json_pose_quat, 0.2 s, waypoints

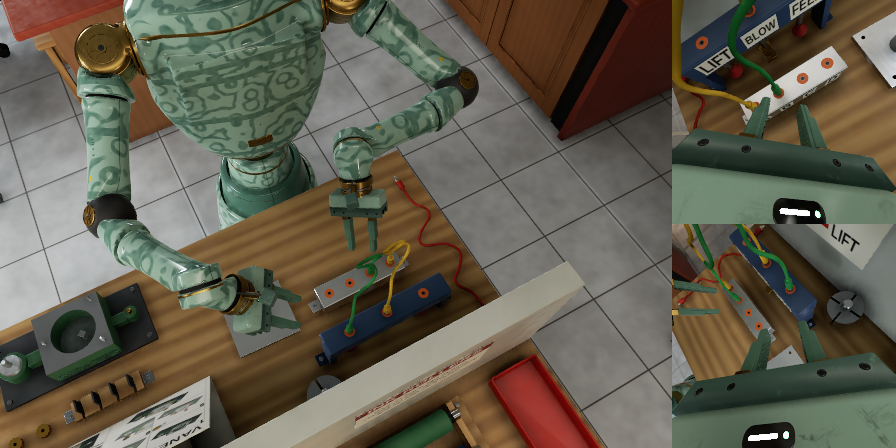R 610 -58 173, 19 63 -75, 94 -34 -5, 40. L 493 128 93, 64 -13 -76, -51 -81 -30, 38. Base. Camera 961 -78 1185, -44 14 -89, 34 94 -2
{"right": {"position": [0.610, -0.058, 0.173], "rotation": [0.220, -0.771, -0.530, -0.274], "gripper": 0.040}, "left": {"position": [0.493, 0.128, 0.093], "rotation": [0.048, -0.886, 0.308, -0.342], "gripper": 0.038}, "base": [0.000, 0.000, 0.000]}

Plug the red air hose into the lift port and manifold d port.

{"right": {"position": [0.593, -0.065, 0.174], "rotation": [0.212, -0.786, -0.528, -0.242]}, "left": {"position": [0.492, 0.120, 0.102], "rotation": [0.065, -0.862, 0.381, -0.326], "gripper": 0.042}}
